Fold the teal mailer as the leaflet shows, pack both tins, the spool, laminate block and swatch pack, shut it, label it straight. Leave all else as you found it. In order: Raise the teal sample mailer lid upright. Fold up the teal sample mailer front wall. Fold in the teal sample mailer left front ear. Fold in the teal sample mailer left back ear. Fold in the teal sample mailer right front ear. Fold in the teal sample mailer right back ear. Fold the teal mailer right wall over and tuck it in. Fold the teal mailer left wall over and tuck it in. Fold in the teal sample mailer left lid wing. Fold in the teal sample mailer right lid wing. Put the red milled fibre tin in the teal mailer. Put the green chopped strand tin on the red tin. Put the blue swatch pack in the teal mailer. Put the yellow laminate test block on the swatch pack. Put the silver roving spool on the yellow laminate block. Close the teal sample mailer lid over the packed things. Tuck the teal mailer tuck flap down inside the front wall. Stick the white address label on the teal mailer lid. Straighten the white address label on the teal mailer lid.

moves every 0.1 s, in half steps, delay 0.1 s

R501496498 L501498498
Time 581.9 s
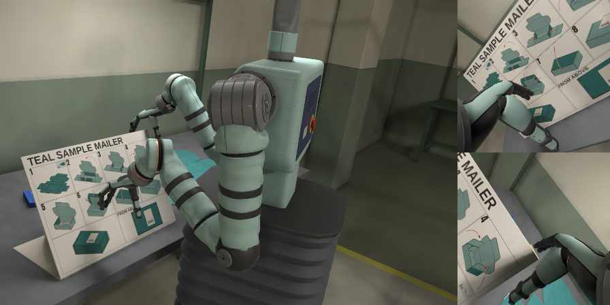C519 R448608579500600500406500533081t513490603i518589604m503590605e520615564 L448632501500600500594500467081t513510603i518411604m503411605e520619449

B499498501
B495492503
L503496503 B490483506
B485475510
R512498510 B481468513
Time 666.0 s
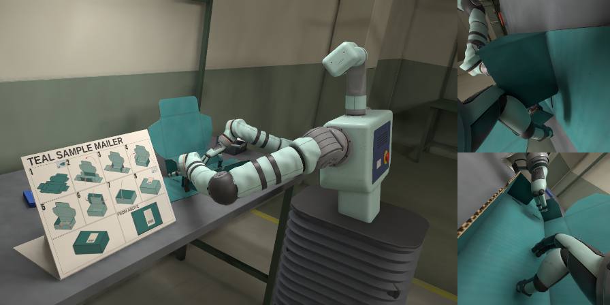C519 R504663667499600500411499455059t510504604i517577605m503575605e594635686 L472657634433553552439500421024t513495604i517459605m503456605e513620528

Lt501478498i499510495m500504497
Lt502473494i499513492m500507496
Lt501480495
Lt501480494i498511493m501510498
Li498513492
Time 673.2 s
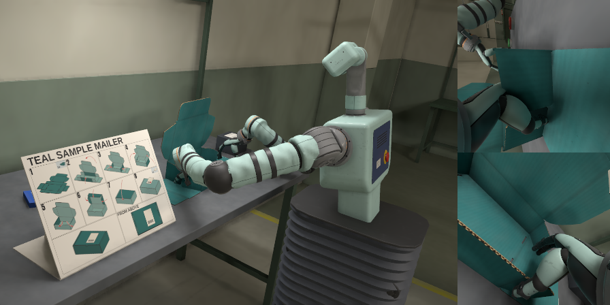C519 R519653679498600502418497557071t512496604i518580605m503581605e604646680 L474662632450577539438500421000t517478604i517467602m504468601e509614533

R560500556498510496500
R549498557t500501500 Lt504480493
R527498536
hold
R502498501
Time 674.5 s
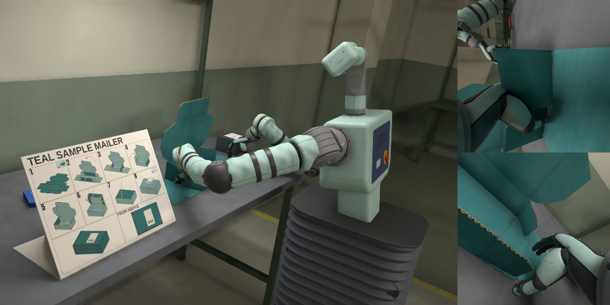C519 R530654691500600501421500561069t513499605i518580605m503581605e612649684 L474662632450577539439500421000t516478604i517467602m504468601e509614533

Re510456572
Re511446580
R502498501497500500500e509438576
Re506434568
R502498501e502454541 Lt501481494
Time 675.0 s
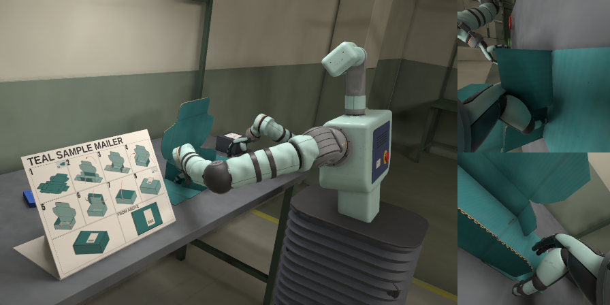C519 R530654691500600501421499561069t513499604i518580605m503581605e614634704 L474662632450578538439500421000t516478604i517467602m504468601e509614533

Re501482514
hold
hold
R473498464t500499500i500501500m500501500
R445500429t500493500i500507500m500506500
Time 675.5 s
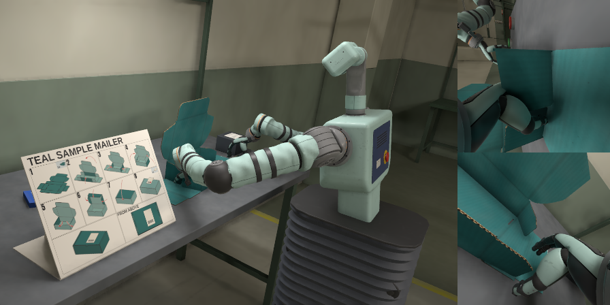C519 R528654688500600500421500561070t513498604i518580605m503581605e611632704 L474662632450578538439499421000t516478604i517467602m504468601e509614533

R438500421t500491499m500509500
R449502430i500506499
R466506447
R483508462 Lt500481494
R500508469
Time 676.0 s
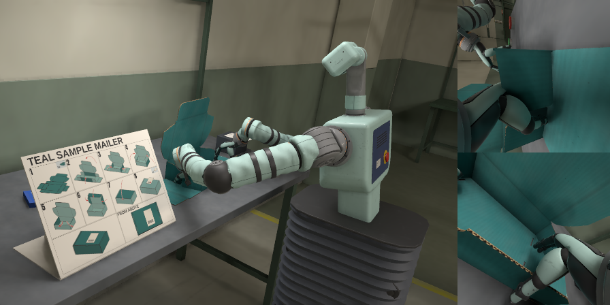C519 R516655671500600500421500561081t512489603i518589604m503589605e597633692 L474662632450578538439499421000t515478604i517467602m504468601e509614533

R514508475
R513504485
R503498497e497496503
R485498511e489484507
R469498521e482480506
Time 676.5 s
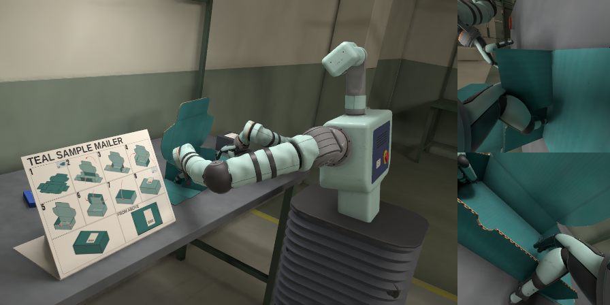C519 R516657668500600500421500561081t512489603i518589604m503590605e597633691 L474662632450578538439499421000t515478604i517467602m504468601e509614533

R463498519e477480499
R464498511e477480493
R478498505
R494496500t502502501 Lt499480494
R516484500
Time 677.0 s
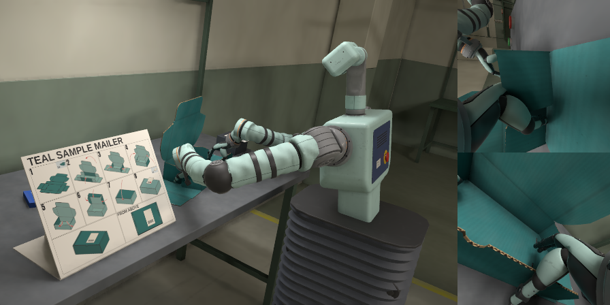C519 R510656671499600500421500561081t512488603i518589604m503590605e593630691 L474662632450578538439499421000t516478604i517467602m504469601e509614533

R528468501t502503501
R527454502t501501501
R519446506t499500500
R515442510t499499500
R513446509
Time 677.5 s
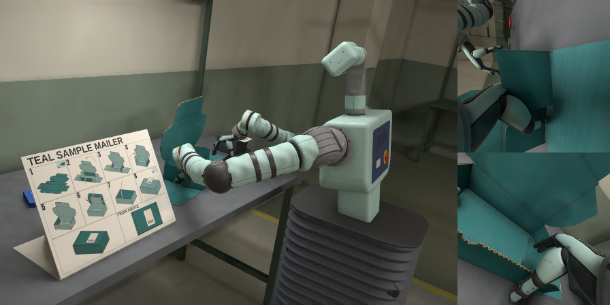C519 R515644672499600500421500561081t513490603i518589604m503590605e594629693 L474662632450578538439499421000t515478604i517467602m504469601e509614533

R509466505
Lt498480494
hold
hold
R484496500500484500500t500506501i499495501m500495500
R469498500500468500500
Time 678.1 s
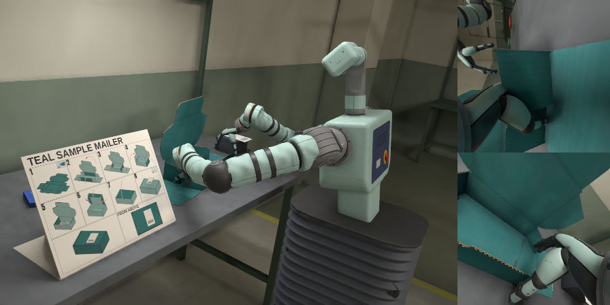C519 R516640673500600500420500560081t513490603i518589604m503589605e593627694 L474662632450578538439499421000t515478604i517467602m504469601e509614533

R464498499500464500500t500504501
R464498499500462503500t500505501i500498501m501500500
R463498497500462503500t500500501i501500500m500499500
R463502497499464502500
R455518491499472502500
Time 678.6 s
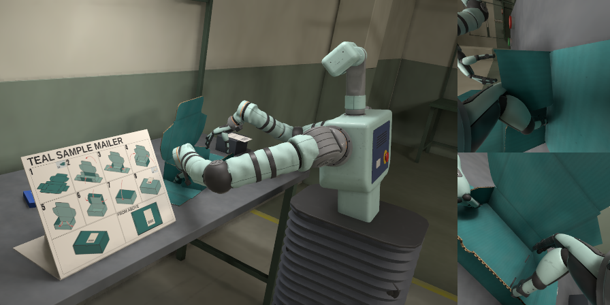C519 R505640672500600500404500529075t513496605i518583606m504585605e591622695 L474662632450578538439499421000t515478604i517467602m504469601e509614533

R450542484500482503500i500502499m500499500
R462568486502490501500
R479584490
R493572496 Lt497480494m501508493
R498548499
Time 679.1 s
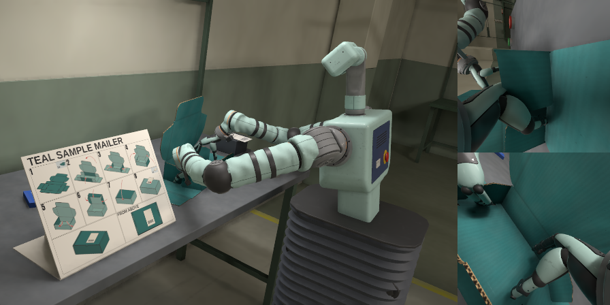C519 R496656670500600500402500517075t513495605i518580607m503584605e589626689 L474662632450578538439499421000t515478604i517467602m504469601e509614533

R501528498499500502500
R503518500
R502514501
R502510501
hold
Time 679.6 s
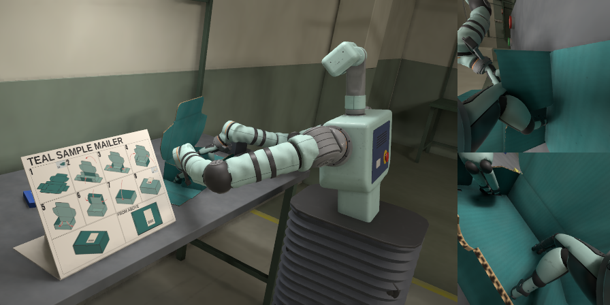C519 R496663670499600500402499517075t513495605i518580607m504584605e590628688 L474662632450578538439499421000t515478604i517467602m504469601e509614533

R500508500t500506501i500502499m500497500
Rt500513502i500498500m500495500
Rt500517502i500496501m500494501
R503508500498502499500t500515502m500495501
R514510496500508500500t501512501i500499500m500497501
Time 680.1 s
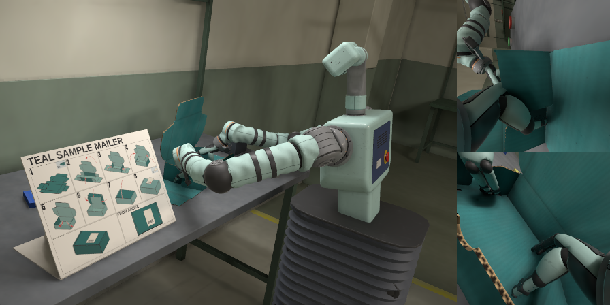C519 R496662669499600500402499518068t512499605i518578607m503581605e589628688 L474662632450578538439499421000t514478604i517467602m504469601e509614533

R526512491500514500500t501508501i500501500
R532514487500518500500t502504500i500502499m500501500
R532516487500520500500t504496500i500504499m500502500
R533516486500520500500t505489500i500504499m500503500e518524497
R534516484500518500500t505484500
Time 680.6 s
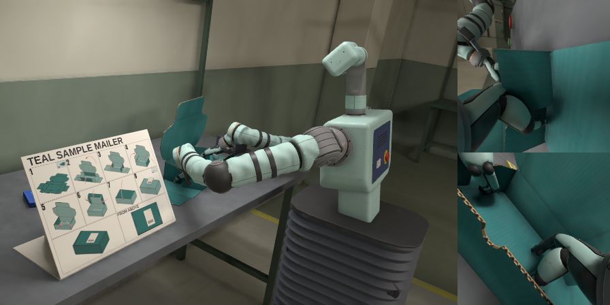C519 R503662667500600500406500533051t508516606i518577607m503581606e593632687 L474662632450578538439499421000t514478604i517467602m504469601e509614533

R534516487502518501500t505483500
R532516487502518501500t505483499i500504498
R521516491t504483499i500504498m500501499
R511516496500504500500t504479498i500505498m500502500
R505516497t505477497i500505498m500502500
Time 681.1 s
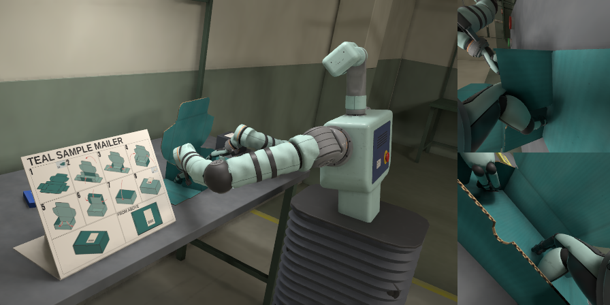C519 R508662665500600500410500543057t510511606i517579607m503583605e595636686 L475662632450578538439499421000t514478604i517467602m504468601e509614533

Rt505475496m500501500
Rt505478495i500505498
R500498500t504483495i501506497 L500498500500500500500
Rt503483495i501507497m500503501
Ri501508496
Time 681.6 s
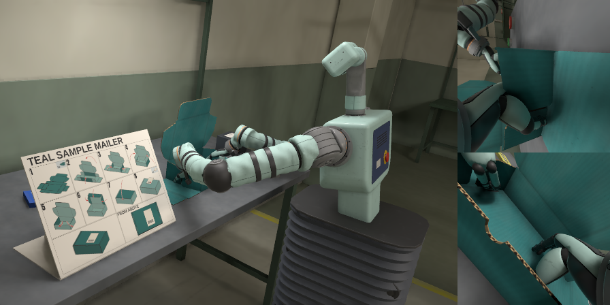C519 R508662665499600500410499544080t515489603i518581607m503582605e595636686 L474662632451579537439499421000t513478604i517468601m504468601e509613533

Rt500493497i501507495
Rt499495498i500502498 L503500500
R503500500t498497499i500499501m500502500
R504506501t498499499i499497502 L501504498503500503500
R507516501498500499500t497500500 L503510497506502505500
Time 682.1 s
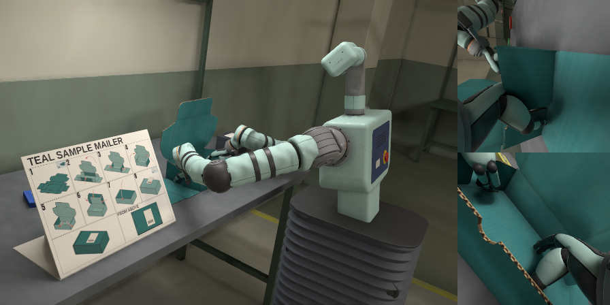C519 R508662664499600501410499544081t515487603i518585605m503584605e595636686 L474662632450578538439499421000t513478604i517468601m504468601e509614533

R507518501t498502500m500502500 L503512497
Rt500502500
Rt499502500m500499501
R500514503t499502500m500498501
Rt498506501i500498500m500497501
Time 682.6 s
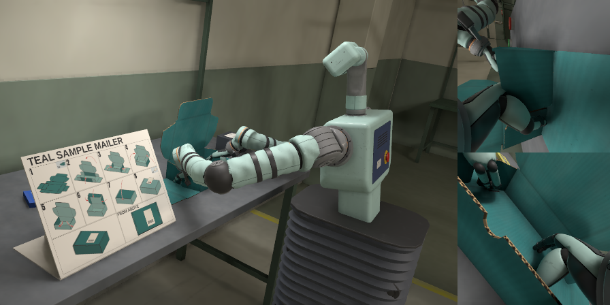C519 R509663664498600501410498544081t514490603i517584605m504586604e596637686 L474662632450578539438499421000t513478604i517468601m504468601e509614533

R499486507t499509502i500497501
R497448510t499517503i500492502m500493502
R500418513t501522502i500488502m500492501 Lt502478492i498510494m500503500
R509412518t501518501i500489501
R525434526500504500500t500493499i500504499m499500500e500482521
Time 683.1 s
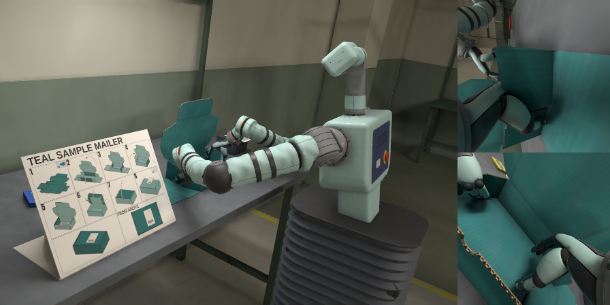C519 R509649667499600500410499544051t513512606i517572607m504578606e593633687 L474662632450578538438499421000t514477604i517467602m504467603e509614533

R521468518e507492516 L503512500i498511493m501505496
R509492508m500503500 L503512500505500504500
hold
Lm501504497
L500498500500500500500
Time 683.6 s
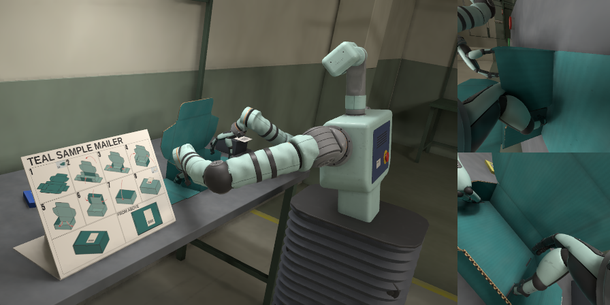C519 R512645670499600500411499545069t513499605i517580606m504581606e594632689 L474662632450578538439500421000t514477604i517467602m504467603e509614533

hold
hold
hold
hold
R503498500
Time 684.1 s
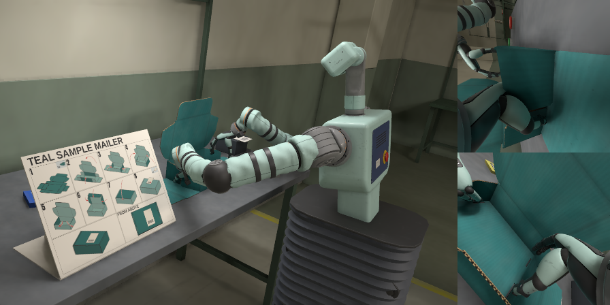C519 R512645670499600500411499545069t513499605i517580606m504581606e594632689 L474662632450578538439500421000t514477603i517467602m504466603e509614533

R506496502
R526488519500502503500 L504506498
R550478537500506503500 L504510498503500503500
R559474545502508501500 L507514498505502504500
R559480545503506503500 L505518497505502504500
R567502539502500501500 L505520497
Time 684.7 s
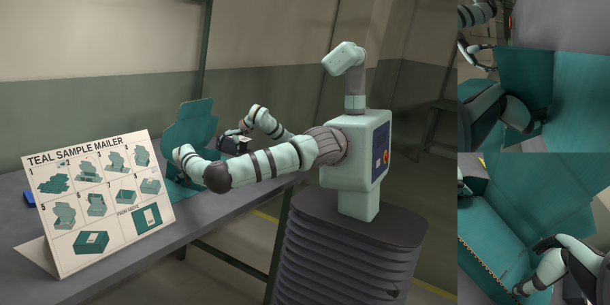C519 R522640678497600501413497549069t513499605i517580606m504581606e603635695 L474662632450577539438500421000t514477603i517467602m504466603e509614533

R568526531501496498500 L504522498
R541546519501496498500
R512558510 L503520497
R496550507
R492534506
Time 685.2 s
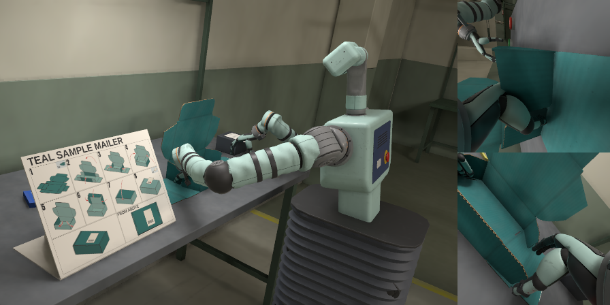C519 R533651684496600502412496547069t513499605i517580606m504581606e617641698 L474662632451578538438500421000t514477604i517467602m504466602e509614533

R495516503
hold
hold
hold
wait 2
R497496497
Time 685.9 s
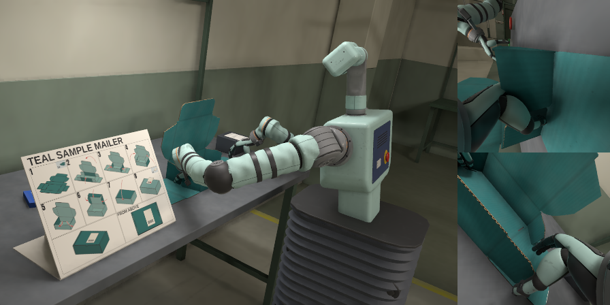C519 R532654685496600502412496547069t513499605i517580606m504581606e618641698 L474662632451578538439500421000t514477604i517467602m504466602e509614533

hold
hold
hold
R484498510
R466498521
R455498519
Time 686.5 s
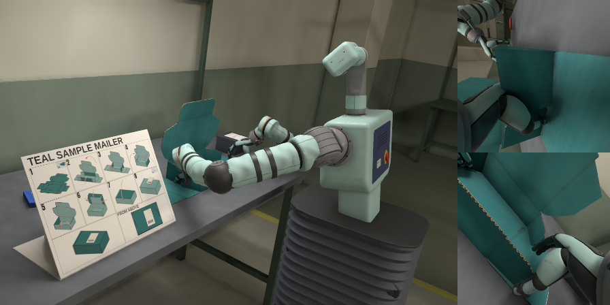C519 R530654686497600502412496547069t513499605i517580606m504581606e615640698 L474662632451578538439500421000t514477604i517467602m504466602e509614533

R456498512
R472498505
hold
R497498497
hold
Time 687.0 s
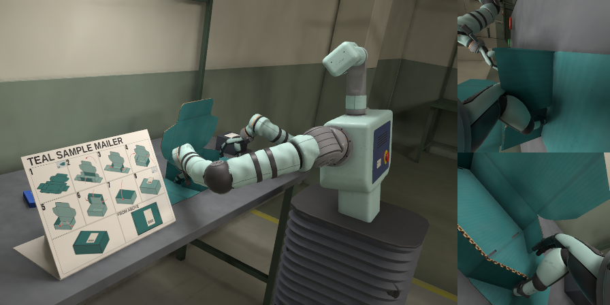C519 R522654689496600502412496547069t512498604i517580606m503579606e611638698 L474662632451578538439500421000t514477604i517467602m504467602e509614533

R500498497t501497500i500504499m501505499
R510498501500504500500t501491499i500507499m501512499
R517496504500510500500t501490498i500507499m501514498
R516496509500520500500t501492497i500506499m500508499
R508498512498530499500m500501500
R500498516498532499500t500499500m500498501
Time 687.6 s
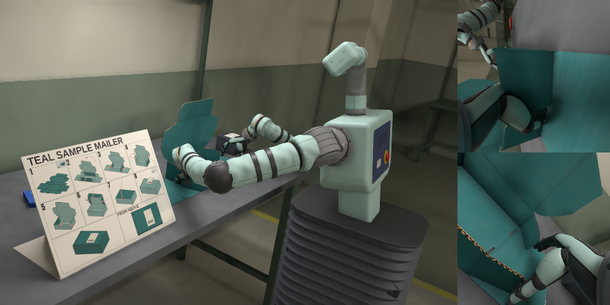C519 R525653690496600502418496557081t513487602i517589604m504592604e611640696 L474662632451578538439500421000t514477604i517467602m504467602e509614533

R493498515501528498500t499502501e481498489
R488498511501516498500t500505502
R484498507
R487498502
hold
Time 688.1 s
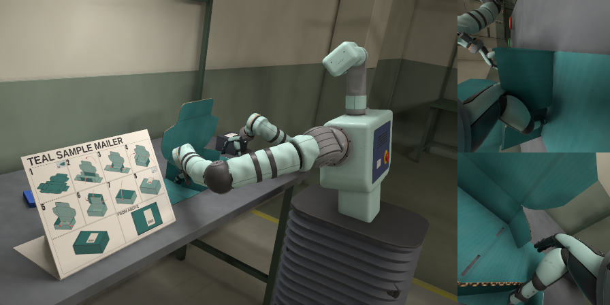C519 R523653693498600502428497570081t513489603i517590604m504590605e607639694 L474662632451578538439500421000t514477604i517467602m504467602e509614533

Rt500502501
hold
hold
hold
R499500502
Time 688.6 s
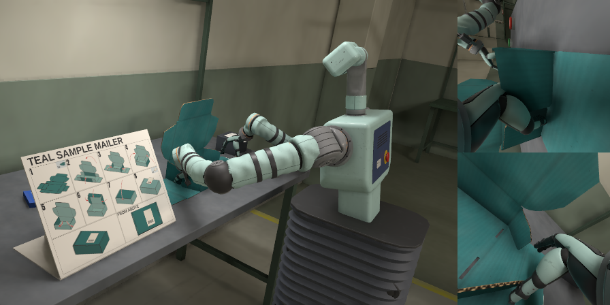C519 R523653693497600502428497570081t513490603i517590604m504590605e607639694 L474662632451578538439500421000t514477604i517467602m504467602e509614533

R499502502
hold
hold
Rt501501500
hold
R490500494500494500500
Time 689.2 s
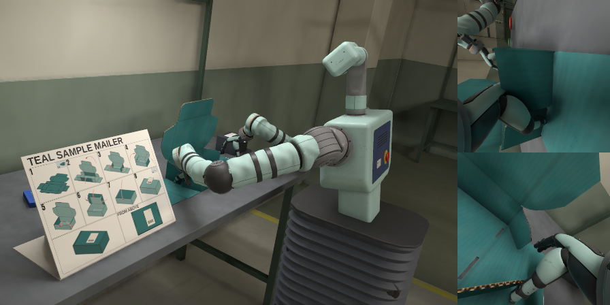C519 R523654693497600502428497570081t513491604i517590604m504590605e607639695 L474662632451578538439500421000t514477604i517467602m504467602e509614533

R473500482498480499500
R464500472497472497500t501500500
R464500459498472496500
R473498461498478496500
R487498481498490499500
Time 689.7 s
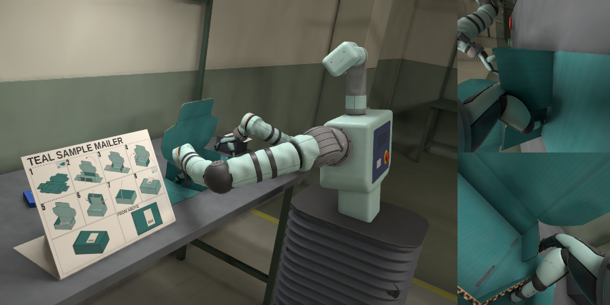C519 R515654686500600500415500553081t512491603i517590604m504590605e602635694 L474662632451578538439500421000t514477604i517467602m504467602e509614533

Ri501499500
Rt502501500
Ri501500500
hold
Rt501501499
Rt501502500
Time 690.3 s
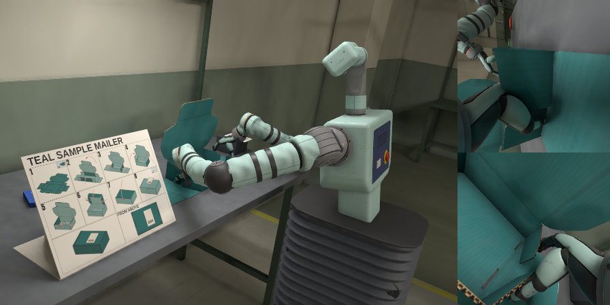C519 R515654685500600500414500552081t513492603i518589604m504590605e602635694 L474662632451578538439500421000t514477604i517467602m504467602e509614533

Rt501503500
Rt502502501
Rt501501501
hold
Rt501501500
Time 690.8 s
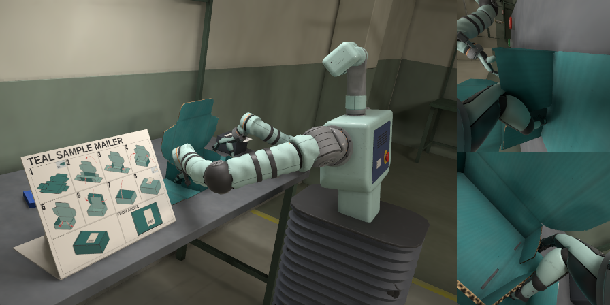C519 R515654685500600500415500552081t514494604i518589604m504590605e602635694 L474662632451578538439500421000t514477604i517467602m504467602e509614533

hold
Ri500499500
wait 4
Ri500498500
Ri500497500
Ri500496501
Ri500495502
Rt500501500i500494502
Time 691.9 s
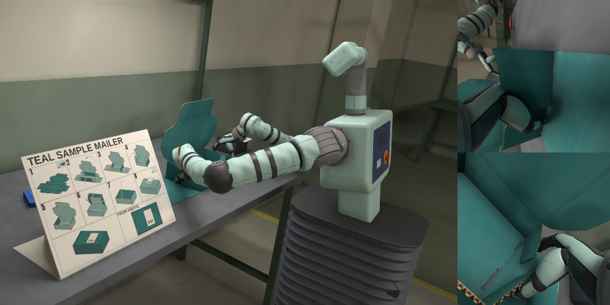C519 R515654685500600500415500552080t514494603i518584605m504590605e602635694 L474662632451578538439500421000t514477604i517467602m504467602e509614533

Ri500494502
Ri500497501
hold
Ri500500499
Rt501500500i500501499
hold
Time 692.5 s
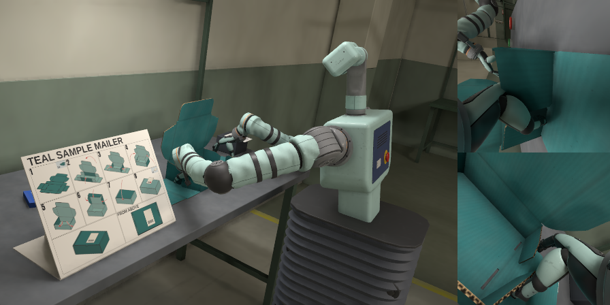C519 R515654685500600500415500552077t513495603i517579606m504590605e602635694 L474662632451578538439500421000t514477604i517467602m504467602e509614533

R495500493i500500501
R480502468i500499501
R468504444
R473508445i500501499
R484512455i501503499
